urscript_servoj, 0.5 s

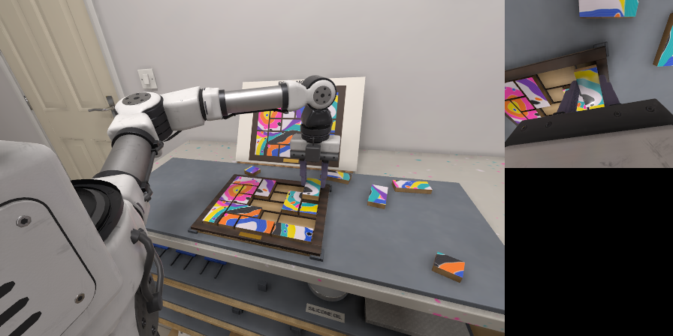R joints -36 103 87 101 76 91 -66, 720 -134 60, -1 0 -100, 0 -100 0, 37. Torso joints 571. Base. Camera 194 -193 389, 81 35 -47, 35 -93 -9
servoj([-0.6331, 1.8014, 1.5222, 1.7710, 1.3225, 1.5797, -1.1461])
rq_move(168)
set_torso([0.571])
set_base([0.000, 0.000, 0.0000])

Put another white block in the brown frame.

servoj([-0.6319, 1.7802, 1.5486, 1.7800, 1.3488, 1.5567, -1.1411])
rq_move(191)
